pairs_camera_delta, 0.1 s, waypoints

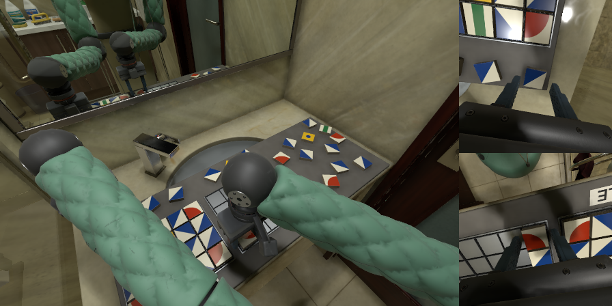R 37 191 483, 3 71 70, -83 41 -38, 54. L -295 151 505, 3 71 70, -89 34 -31, 54. Camera 510, -3 -71 -70

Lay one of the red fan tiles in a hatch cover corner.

R: position x=+0 y=-2 z=-1 rotation rx=+0.1 ry=-0.1 rz=-0.4 | L: position x=+0 y=+0 z=+0 rotation rx=+0.2 ry=+0.1 rz=+0.4
